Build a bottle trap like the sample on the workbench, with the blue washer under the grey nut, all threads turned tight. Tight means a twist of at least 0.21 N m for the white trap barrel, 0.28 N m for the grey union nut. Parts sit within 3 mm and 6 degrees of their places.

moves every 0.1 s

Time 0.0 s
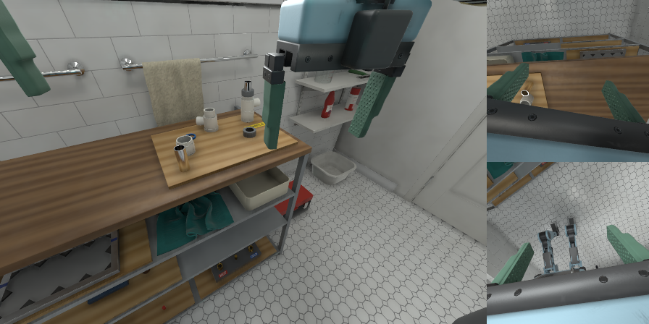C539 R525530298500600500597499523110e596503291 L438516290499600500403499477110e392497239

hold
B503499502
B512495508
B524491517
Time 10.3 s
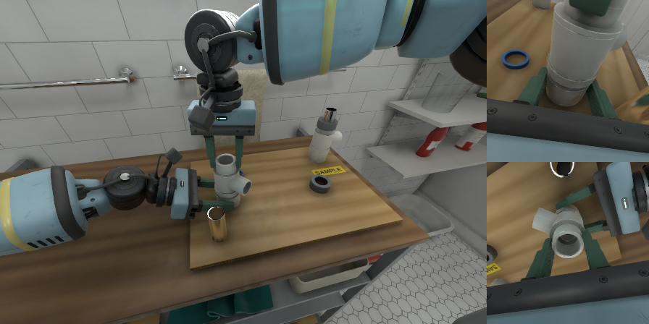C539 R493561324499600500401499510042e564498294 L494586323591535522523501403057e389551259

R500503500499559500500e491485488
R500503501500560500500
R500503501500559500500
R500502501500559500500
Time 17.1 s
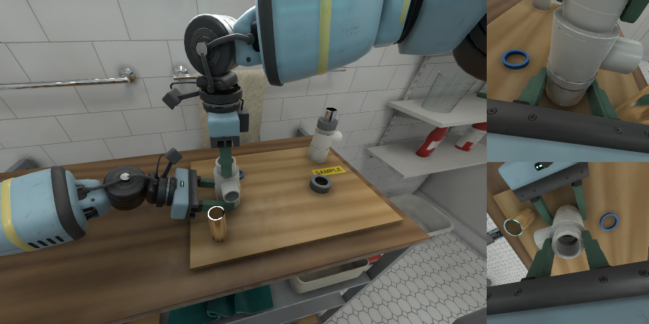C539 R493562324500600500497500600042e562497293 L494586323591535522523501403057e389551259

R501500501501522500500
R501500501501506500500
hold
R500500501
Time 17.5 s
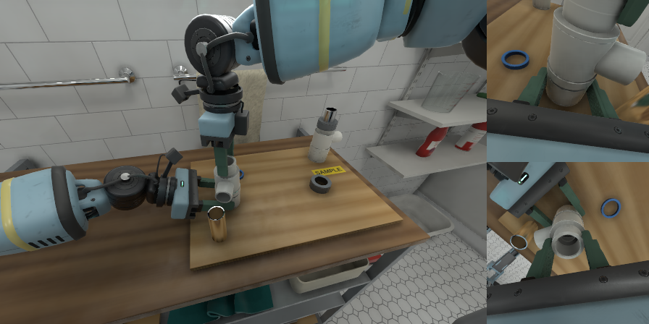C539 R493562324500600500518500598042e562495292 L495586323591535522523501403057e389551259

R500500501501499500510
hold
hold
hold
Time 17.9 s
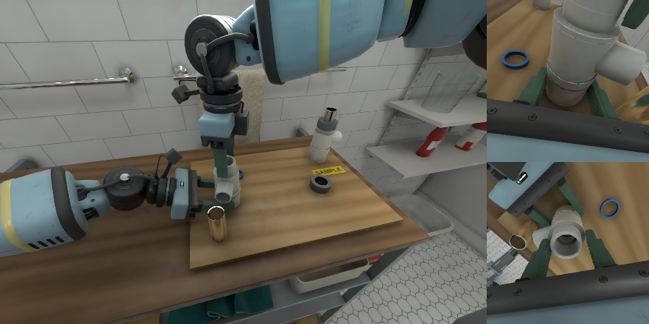C539 R493562324500600500517500598052e562495292 L494586323591534522523501403057e389552259

R500499499500486500500e504509507
R500500499500463500500
R500501500500447500500e509524517
R500500500500441500500
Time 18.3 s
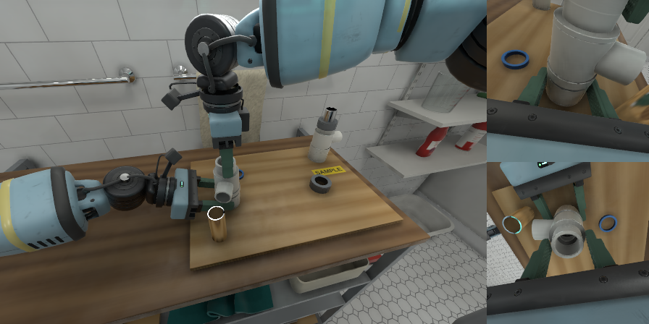C539 R493562324500600500471500596052e565501297 L494586323591534522523501403057e389552259

R500500500500440500500
R500500500501440500500
R500500500501441500500
R500500500501441500500
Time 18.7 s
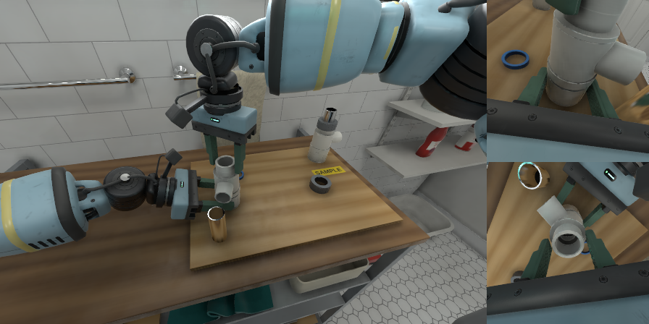C539 R493562324500600500407500537052e566509301 L494586323591534522523501403057e389552259

R500501500501440500500
R500501500500440500500
R500500500500440499500e499510504
R500500500501441500500
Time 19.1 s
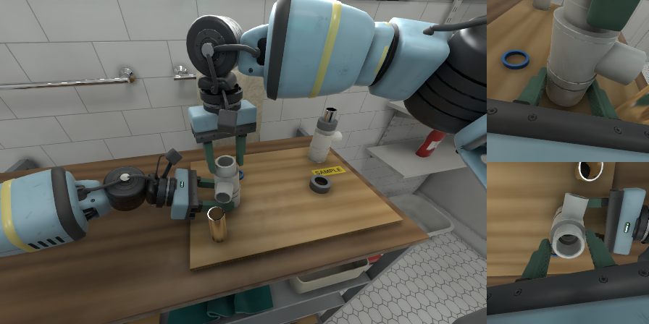C539 R493562324500600500413500450052e567514303 L494586323591534522523501403057e389552259

R500500499501442500500
R500500500500445500500e500503501
R499500500500446500500
R499500500501444500500
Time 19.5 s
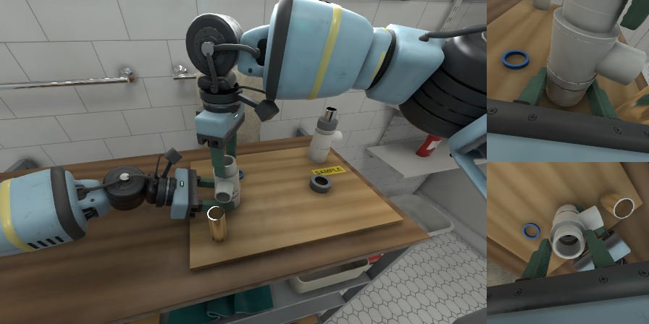C539 R493562324500600500479500402052e567516304 L494586323591534522523501403057e389551259

R500500500501442500500e499507503
R501500500500441500500
R500500500500440500500
R500500500500440500500
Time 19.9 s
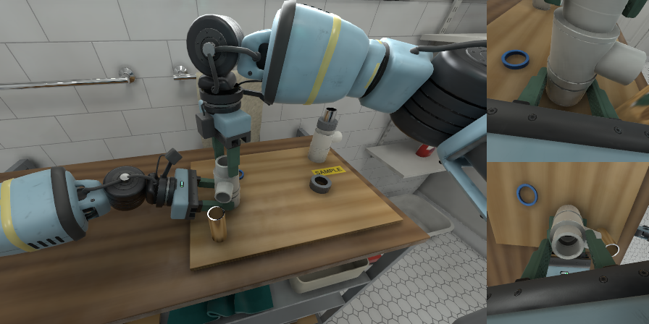C539 R493562324500600500562501421052e567520305 L494586323591534522523501403057e389551259

R500500500501441500500e499506502
R500500499501441500500
R500500499500440500500
R500501500500440500500
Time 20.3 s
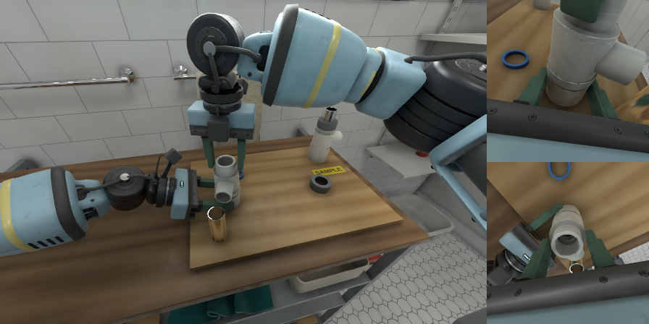C539 R493562324500600500600500499052e566524306 L494586323591534522523501403057e389551259

R499500500501440500500e499504501
R500500500501440500500
R500500500501448500460
R500501500500470500460
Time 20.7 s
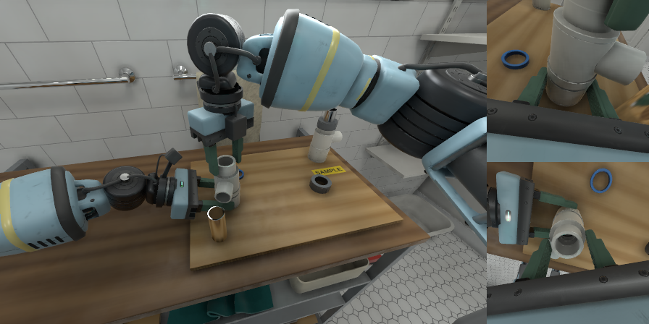C539 R493562324499600501567500574046e566526307 L494586323591534522523501403057e389551259

R500500500500490499460
R500500500500499499490
R500500500500508500490e502492498
R500500500500530500490e503485496
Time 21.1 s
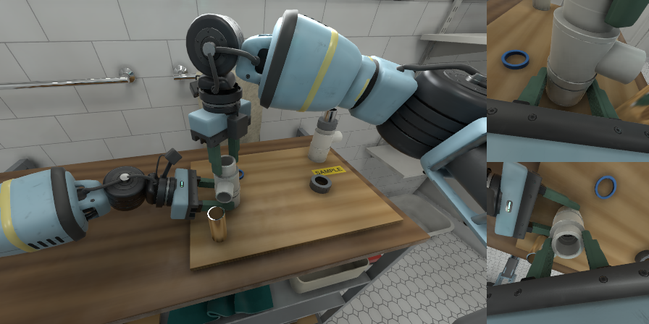C539 R493562324500600500563500577042e566525307 L494586323591534522523500403057e389552259

R500500500500550500500
R500500500499558500500e501490497
R500500500499559500500
R500500500499559500500
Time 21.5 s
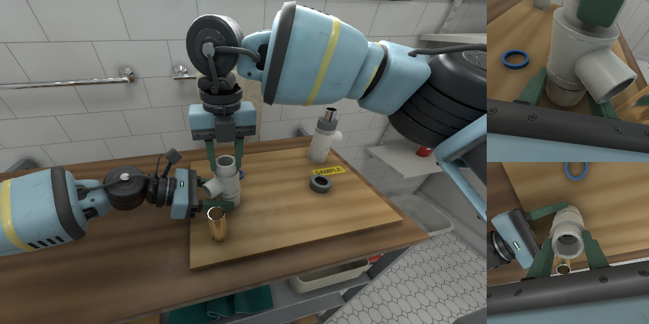C539 R493562324500600501600500508042e566520305 L494586323591534522523500403057e389551259

R500500500499559500500e500491497
R500500500499560500500
R500500500500559500500
R500500500500555500500
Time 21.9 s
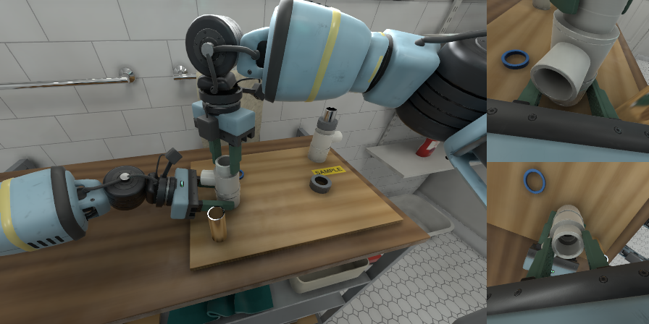C539 R493562324500600501569500428042e566517304 L494586323591534522523500403057e389551259

R500500500500553500500
R500500500499555500500
R500500500499557501500
R500500500500559501500
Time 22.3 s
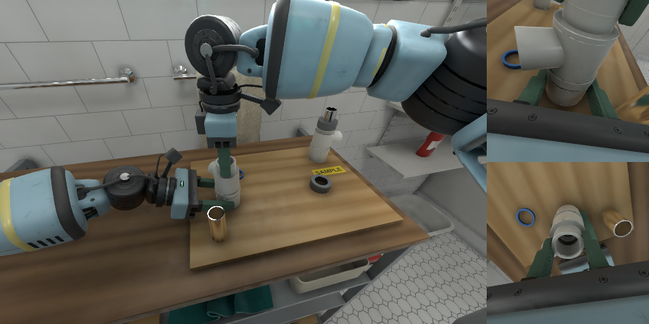C539 R493562324500600500494500400042e567514303 L494586323591535522523500403057e389551259

R500500500500560500500e499488495
R500500500499559500500
R500500500499559500500
R500500500500560501500e499486493
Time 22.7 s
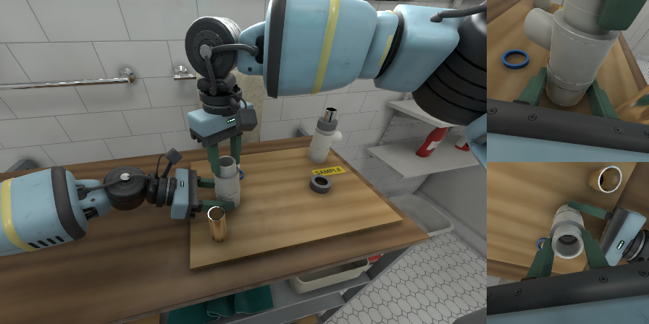C539 R493563324500600500419500442042e566510301 L494586323591535522523500403057e389551259

R500500500500560501500
R500500500500559501500
R500500500499559500500
R500500500499560500500
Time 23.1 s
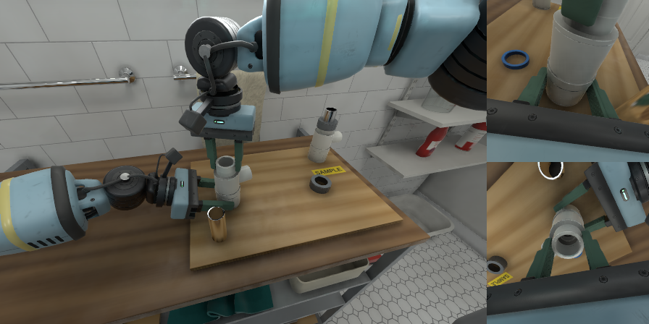C539 R493563324500600500404500527042e565504298 L494586323591535522523501403057e389551259

R500500501500560501500e496485491
R500500501500559501500
R500500501500559500500
R500500501500559500500
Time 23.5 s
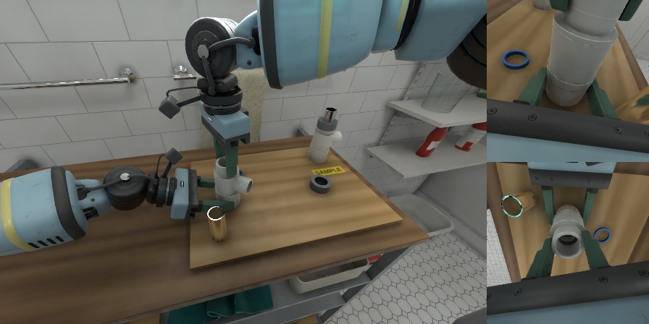C539 R493563324500600500460500592042e563498294 L494586323591535522523501403057e389551259

R500500500501557500500
R500500500501537500500
R500500501501514500500
hold
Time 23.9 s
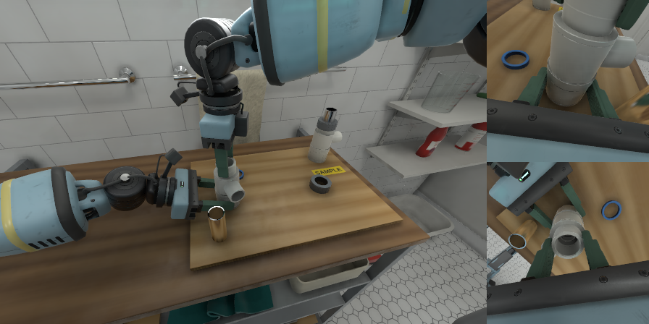C539 R493563324500600500514500599041e561495292 L494586323591534522523501403057e389552259

hold
R500500501501500500510
hold
hold
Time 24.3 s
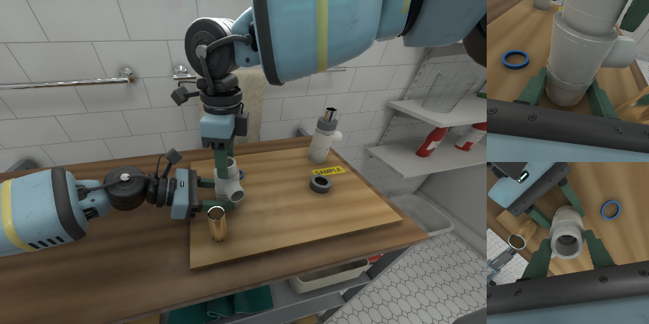C539 R493563324500600500515500599052e561495292 L494586323591534522523501403057e389552259

L499500500
R500499499500497500500
R500500499500478500500e507513510
R500500499500457500500e512526519
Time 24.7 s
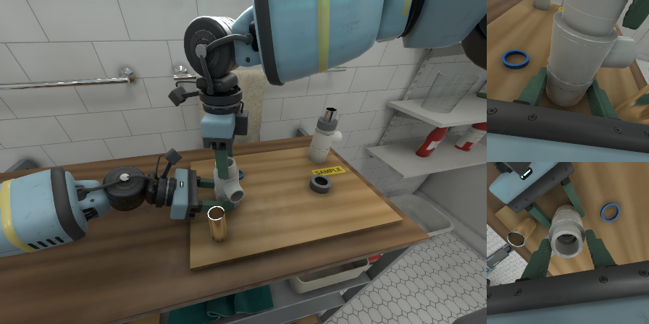C539 R493563324500600501501499600051e562497293 L494586323591534522523501403057e389552259

R500501500500446500500e511530520
R500500501500444500500
R500500500500443500500
R500500500501443500500
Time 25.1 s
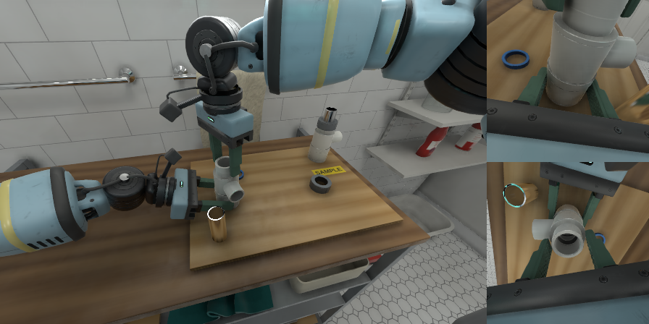C539 R493562324500600500427500569052e566507300 L494586323591534522523501403057e389552259

R500501500501443500500
R500501500500444500500
R500500500500444500500
R500500500501444500500
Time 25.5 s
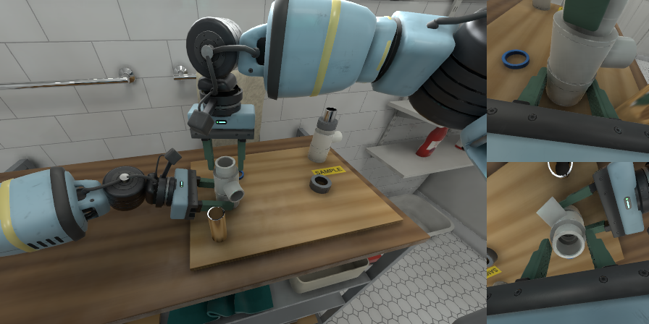C539 R493563324500600500400500491052e567512302 L494586323591534522523501403057e389552259

R500500500501443500500
R500500499500443500500
R500500500500445500500e501503501
R500500500501447500500
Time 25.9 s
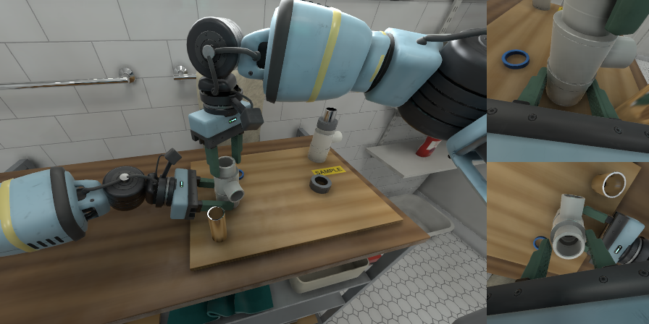C539 R493563324500600500440500420051e567516304 L494586323591534522523501403057e389552259

R499500500501447500500
R500501500500446500460
R500500500500460500460e500503501
R500500500500482500460
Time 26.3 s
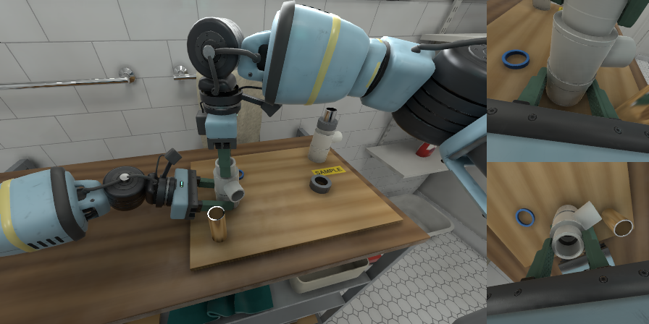C539 R493563324499600500508500400042e567519305 L494586323591534522523500403057e389552259

R500500500500496500490
R500500500500501500490
R500500500500516500490
R500500500500537500500
